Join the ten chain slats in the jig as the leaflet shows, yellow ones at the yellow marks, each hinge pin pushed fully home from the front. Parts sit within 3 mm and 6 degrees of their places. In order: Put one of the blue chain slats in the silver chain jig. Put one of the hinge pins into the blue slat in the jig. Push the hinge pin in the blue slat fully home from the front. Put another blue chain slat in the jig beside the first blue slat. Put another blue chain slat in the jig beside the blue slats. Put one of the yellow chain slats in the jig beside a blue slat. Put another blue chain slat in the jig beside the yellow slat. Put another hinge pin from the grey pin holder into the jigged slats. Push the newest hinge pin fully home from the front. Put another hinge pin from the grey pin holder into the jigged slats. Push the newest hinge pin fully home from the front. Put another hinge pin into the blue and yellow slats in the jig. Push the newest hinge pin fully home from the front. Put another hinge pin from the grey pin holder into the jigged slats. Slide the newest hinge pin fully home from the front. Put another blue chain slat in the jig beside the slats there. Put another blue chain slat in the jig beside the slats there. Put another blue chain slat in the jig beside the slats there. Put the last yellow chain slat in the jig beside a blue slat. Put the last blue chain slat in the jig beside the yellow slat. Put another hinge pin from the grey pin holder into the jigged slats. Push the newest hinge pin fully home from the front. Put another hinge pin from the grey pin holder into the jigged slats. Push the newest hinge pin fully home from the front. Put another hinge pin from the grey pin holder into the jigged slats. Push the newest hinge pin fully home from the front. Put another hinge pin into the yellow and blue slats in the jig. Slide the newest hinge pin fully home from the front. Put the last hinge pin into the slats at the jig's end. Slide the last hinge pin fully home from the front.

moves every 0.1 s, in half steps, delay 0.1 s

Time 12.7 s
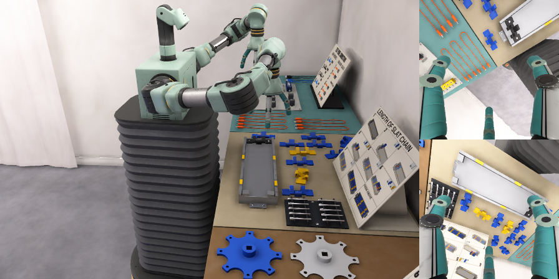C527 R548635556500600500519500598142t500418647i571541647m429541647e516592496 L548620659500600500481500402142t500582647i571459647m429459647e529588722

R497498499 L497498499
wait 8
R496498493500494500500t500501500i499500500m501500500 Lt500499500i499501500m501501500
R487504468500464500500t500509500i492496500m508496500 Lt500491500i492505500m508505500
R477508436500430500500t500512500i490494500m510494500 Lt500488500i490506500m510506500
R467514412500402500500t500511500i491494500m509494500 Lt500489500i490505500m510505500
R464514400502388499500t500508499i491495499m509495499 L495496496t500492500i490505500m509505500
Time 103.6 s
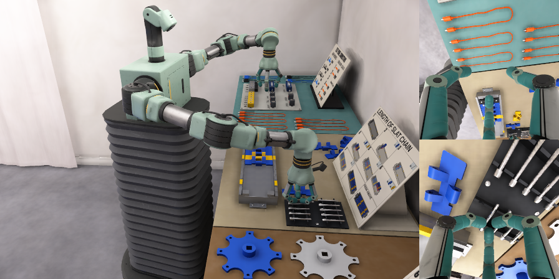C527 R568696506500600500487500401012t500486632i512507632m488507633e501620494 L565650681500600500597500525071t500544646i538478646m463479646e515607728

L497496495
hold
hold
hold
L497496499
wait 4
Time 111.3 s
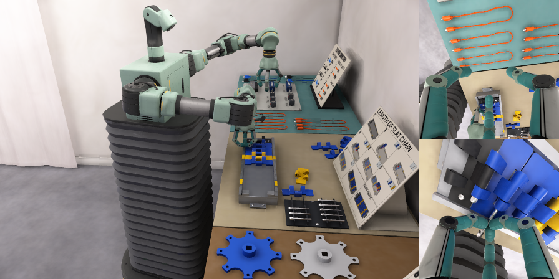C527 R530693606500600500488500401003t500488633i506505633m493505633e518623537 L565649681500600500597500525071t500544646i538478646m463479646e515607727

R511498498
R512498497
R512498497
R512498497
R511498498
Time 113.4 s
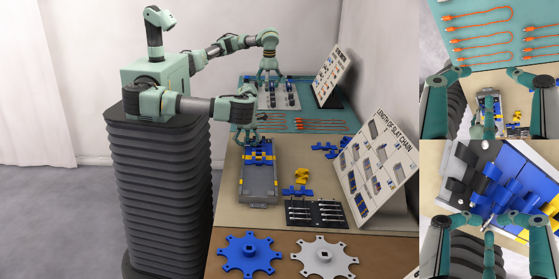C527 R533691606500600500488500401028t500479633i520511633m482511632e518621538 L565649681499600500597500525071t500544646i538478646m463479646e515607727

hold
hold
R496488500501504494500t500491500i507504500m492504501
R495480503504508488500t500487503i515509507m485508507
R493474507506514480500t500484509i516509511m484509511
R491474508506518475500t500488510i511507509e500498496
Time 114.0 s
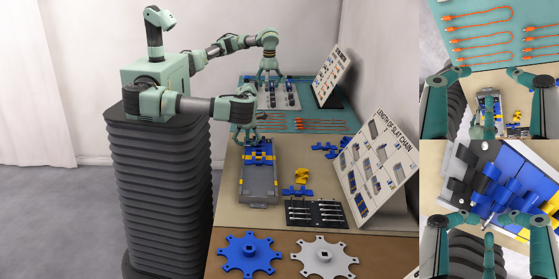C527 R533690606504600501485501401047t500469635i527516637m472516637e518620537 L565649681499600500597500525071t500544646i538478646m463479646e515607727

R492476510508520471500i505503504
R493478511511522468500t500496503m499501501
R493482511512520469500t500496501
R494486509511518472500t500499499
R494490506507512481500
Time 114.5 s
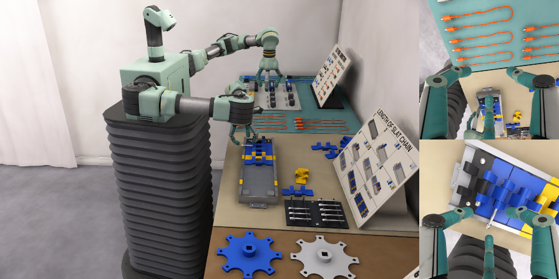C527 R532686609524597505473511404067t500458644i535520643m465520643e518620536 L565649681500600500597500525071t500544646i538478646m463479646e515607727

R495494503504508488500
R496500500
R497504499
R497510499
R499514498
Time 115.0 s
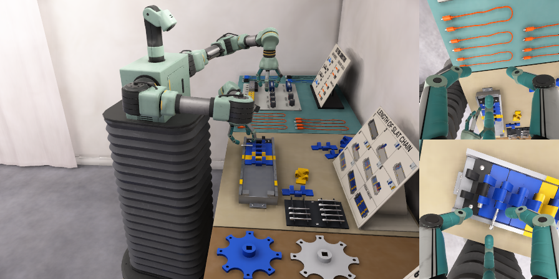C527 R532686609531595506470516406066t500459643i535520643m465520643e518621536 L565649681499600500597500525071t500544646i538478646m463479646e515607727

R505512497
R514506496
R521500496
R524498497
R525498499
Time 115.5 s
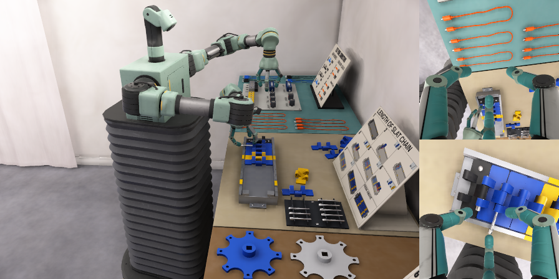C527 R535688609530595506470516406066t500459643i535520643m465520643e518622536 L565649681500600500597500525071t500544646i538478646m463479646e515607727

R525498499500500500500
R525498499
R525498499
R524498497
R524498497
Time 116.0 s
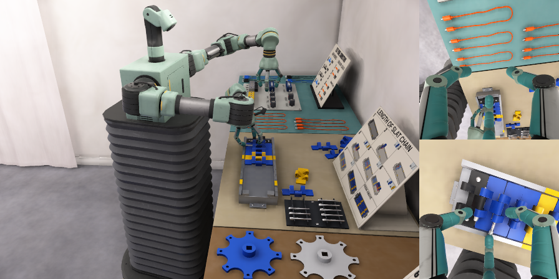C527 R541688609530595506470515406066t500459643i535520643m464521643e518622536 L565649681500600500597500525071t500544646i538478646m463479646e515607727

R525498494
R523498495
R517498497
hold
hold
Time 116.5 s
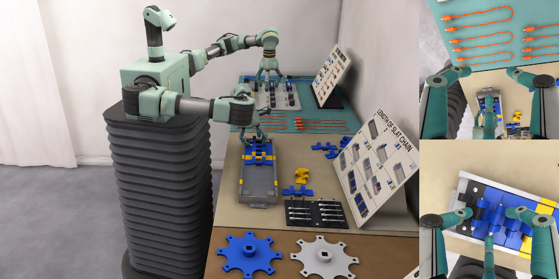C527 R545688608530595506469515406067t500459643i535520643m463521643e518622536 L565649681500600500597500525071t500544646i538478646m463479646e515607727

hold
R487484498t500503497i497498495
R477468500499500503500t500508494i490494490
R478456499494500525500t500513490i490494490
R488454491490500548500i491495494
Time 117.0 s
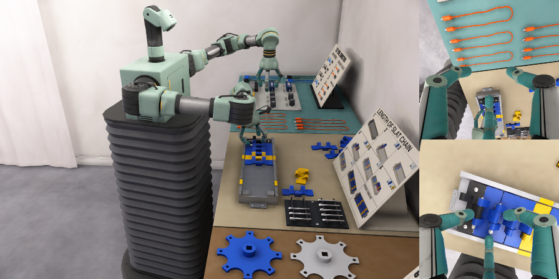C527 R543685608528596505469514406055t500467637i527516635m464521643e518619536 L565649681499600500597500525071t500544646i538478646m463479646e515607727

R506462456489498554500i492495498
R519476413491494546500i489494500e495480461
R531488366496492528500t500501500i489494500
R538496336499492514500t500502500i495497500
R540496321500490504500t500503500i496498499
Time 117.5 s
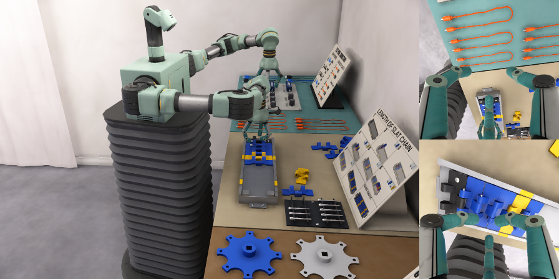C527 R546681591500600500470500405040t500473633i514508633m464521643e517615527 L565650681499600500597500525071t500544646i538478646m463479646e515607727

R541496318500490500500t500504500
R541496318500490500500t500504500
R542498319500490500500t500509500i499499500
R542498319498490501500t500500499i498499499m503498499
R541498318497490499500t500501498i496497497m507496497
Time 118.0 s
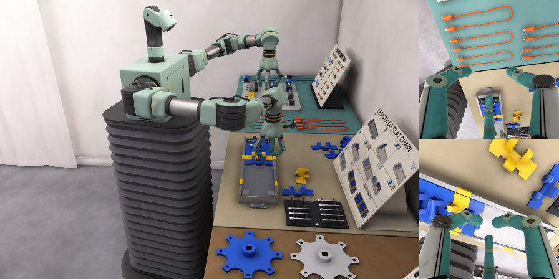C527 R554681556500600501477500403033t500481633i512507632m465520643e507611503 L565649681500600500597500525071t500544646i538478646m463479646e515607727

R541498318499490498500t500501500i500500501m506496491
R540498316500490500500t500505501i501500501m508495490e458504439
R541498318500490500500t500502501m507496493e468504456
R542500319500490500500t500502500m508496497
R538512329499492498500t500503500m511494499
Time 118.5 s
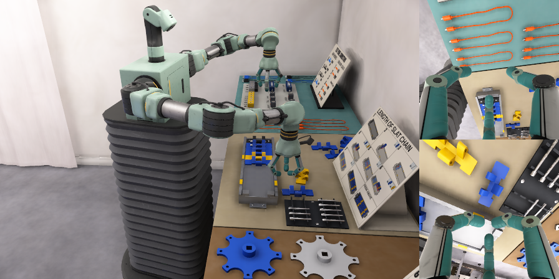C527 R563681520499600501484500401023t500483632i512506632m476514633e499610491 L565649681500600500597500525071t500544646i538478646m463479646e515607727

R534526345499492498500m511494500
R524554389t500500499i499500499m501499499
R511574434t500502498i496498497m502499497
R502576473t500499500i500501500m501499500
R499560491t500501500i498499499m505497499
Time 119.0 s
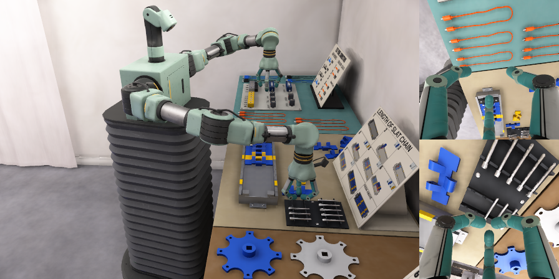C527 R567691499500600501487500401014t500486631i510506631m484509631e498617491 L565649681500600500597500525071t500544646i538478646m463479646e515607727

R496536498t500502500i498499499m505497499
Rt500502499
Rt500500501i503501502m501500502
Rm500500502
hold
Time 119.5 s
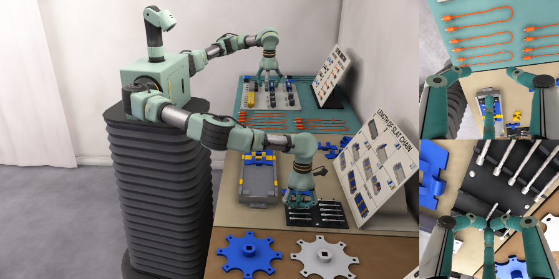C527 R567696498500600500487500401011t500486632i511506632m488507632e499620492 L565649681500600500597500525071t500544646i538478646m463479646e515607727

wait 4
R497500499
R497504499
R497508499
R497512499
R497512499
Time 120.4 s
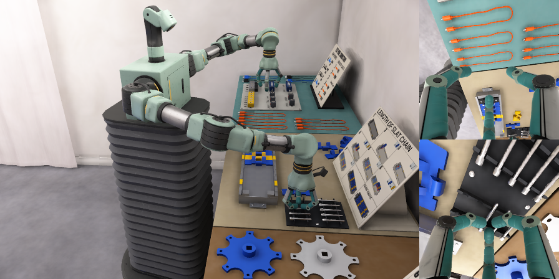C527 R568697498500600500487500401012t500486632i512507633m488507633e499621492 L565649681500600500597500525071t500544646i538478646m463479646e515607727

R497512499
R497512499
R497512499
R496510500
hold
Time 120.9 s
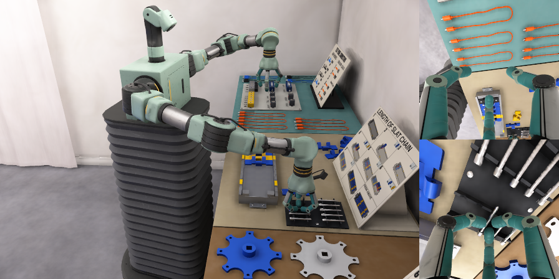C527 R568700498500600500487500401012t500486632i512507633m488507632e499623493 L565649681500600500597500525071t500544646i538478646m463479646e515607727

hold
Rm499500501
Rm498500501
hold
Rt500504500i496498500m502498501
Rt500505500m503498501
Rt500505500i496498500m503498501
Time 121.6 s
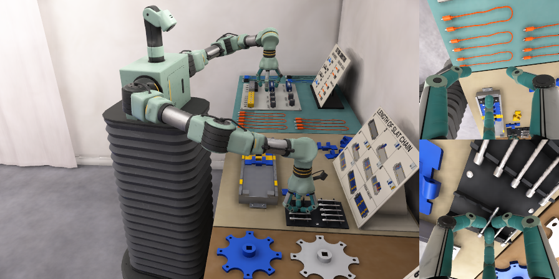C527 R568700499500600500487500401007t500488633i510506633m491506632e499623493 L565649681500600500597500525071t500544646i538478646m463479646e515607727

Rt500499500i495497500m503497501
R496502498m504497500
Ri495496499m504496499
Rt500502499i498498498m501498498
Rt500505497i496497495m503497496
